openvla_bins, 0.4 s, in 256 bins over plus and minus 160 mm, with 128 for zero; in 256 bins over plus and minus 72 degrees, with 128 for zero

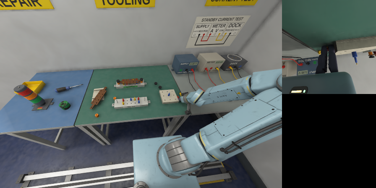R 292 40 711, -16 10 98, -96 21 -18, 4. Base. Camera 585, 0 -64 -77

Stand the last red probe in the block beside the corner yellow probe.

129 90 84 127 127 127 0 128 128 128
